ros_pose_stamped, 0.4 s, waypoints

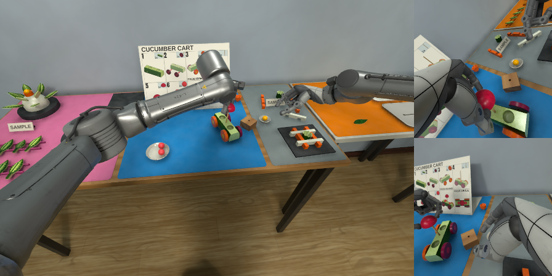R 693 -345 137, 0 71 -71, 100 0 0, 17, tips 15 28 134, 17 74 135, 7 47 81, -11 44 71. L 727 -153 126, -2 -7 -100, -87 49 -2, 26, tips 15 -21 122, 17 -78 124, 7 -47 74, -11 -45 66. Base. Camera 138 -11 556, 71 -6 -71, -9 -100 0
right_pose: {position: {x: 0.6926, y: -0.3453, z: 0.1369}, orientation: {x: -0.655, y: -0.652, z: -0.271, w: 0.269}}
right_gripper: {position: 0.0169}
right_thumb: {thumb_x: 0.0147, thumb_y: 0.0275, thumb_z: 0.1344}
right_index: {index_x: 0.0167, index_y: 0.0740, index_z: 0.1354}
right_middle: {middle_x: 0.0071, middle_y: 0.0471, middle_z: 0.0806}
right_ring: {ring_x: -0.0107, ring_y: 0.0436, ring_z: 0.0708}
left_pose: {position: {x: 0.7267, y: -0.1534, z: 0.1257}, orientation: {x: 0.506, y: -0.862, z: 0.026, w: 0.025}}
left_gripper: {position: 0.0257}
left_thumb: {thumb_x: 0.0148, thumb_y: -0.0208, thumb_z: 0.1223}
left_index: {index_x: 0.0168, index_y: -0.0782, index_z: 0.1241}
left_middle: {middle_x: 0.0069, middle_y: -0.0472, middle_z: 0.0741}
left_ring: {ring_x: -0.0109, ring_y: -0.0447, ring_z: 0.0659}
base: {forward: 0.0000, left: 0.0000, turn_left: 0.000}

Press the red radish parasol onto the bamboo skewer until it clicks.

right_pose: {position: {x: 0.6927, y: -0.3453, z: 0.1369}, orientation: {x: -0.655, y: -0.652, z: -0.271, w: 0.269}}
right_gripper: {position: 0.0165}
right_thumb: {thumb_x: 0.0152, thumb_y: 0.0274, thumb_z: 0.1344}
right_index: {index_x: 0.0167, index_y: 0.0742, index_z: 0.1353}
right_ring: {ring_x: -0.0107, ring_y: 0.0435, ring_z: 0.0709}
left_pose: {position: {x: 0.7304, y: -0.1472, z: 0.1257}, orientation: {x: 0.506, y: -0.862, z: 0.026, w: 0.025}}
left_gripper: {position: 0.0110}
left_thumb: {thumb_x: 0.0147, thumb_y: -0.0242, thumb_z: 0.1217}
left_index: {index_x: 0.0169, index_y: -0.0750, index_z: 0.1235}
left_middle: {middle_x: 0.0069, middle_y: -0.0472, middle_z: 0.0740}
left_ring: {ring_x: -0.0109, ring_y: -0.0447, ring_z: 0.0658}
base: {forward: 0.0000, left: -0.0001, turn_left: 0.000}
